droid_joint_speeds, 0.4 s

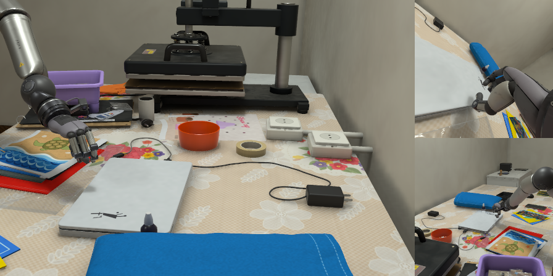R joints 132 0 -61 118 10 14 48, 328 -577 70, 12 -39 -91, 2 -92 39, 11, tips 14 23 91, 14 56 92, 6 37 62, -8 34 55. Torso joints 578. Camera 5 -1340 430, 59 72 -35, 78 -63 2

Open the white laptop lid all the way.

[0.09, 0.25, -0.06, 0.27, -0.63, 0.66, 0.55, 0.86, 0.000, 0.000, 0.000, 0.000, 0.000, 0.000, 0.000, 0.000, 0.000, 0.000, 0.000, 0.000, -0.002]
